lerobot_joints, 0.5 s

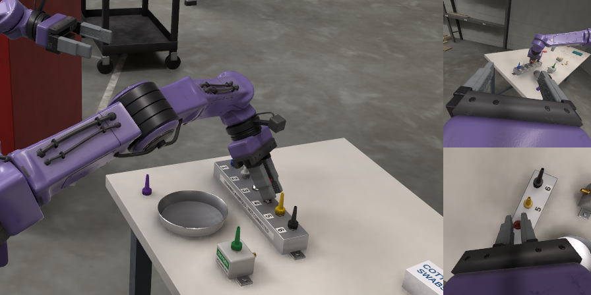R joints 109 -12 44 46 79 95 77, 660 -58 62, 30 -45 -84, -83 -56 0, 19. L joints 113 124 78 129 -19 -47 131, 427 358 241, 74 -67 -10, -67 -74 0, 94. Torso joints 653. Camera -22 -1131 819, 41 78 -47, 90 -43 8
{"right_j1.pos": 108.9, "right_j2.pos": -11.7, "right_j3.pos": 43.9, "right_j4.pos": 46.1, "right_j5.pos": 79.0, "right_j6.pos": 94.5, "right_j7.pos": 77.3, "right_grip.pos": 20, "left_j1.pos": 112.5, "left_j2.pos": 123.8, "left_j3.pos": 78.0, "left_j4.pos": 129.5, "left_j5.pos": -19.3, "left_j6.pos": -46.9, "left_j7.pos": 130.8, "left_grip.pos": 100, "t1.pos": 653.0}

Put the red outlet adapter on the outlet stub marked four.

{"right_j1.pos": 110.7, "right_j2.pos": -5.0, "right_j3.pos": 48.2, "right_j4.pos": 54.0, "right_j5.pos": 80.6, "right_j6.pos": 87.3, "right_j7.pos": 72.1, "right_grip.pos": 36, "left_j1.pos": 112.5, "left_j2.pos": 123.9, "left_j3.pos": 78.1, "left_j4.pos": 129.6, "left_j5.pos": -19.4, "left_j6.pos": -46.8, "left_j7.pos": 130.9, "left_grip.pos": 100, "t1.pos": 652.9}
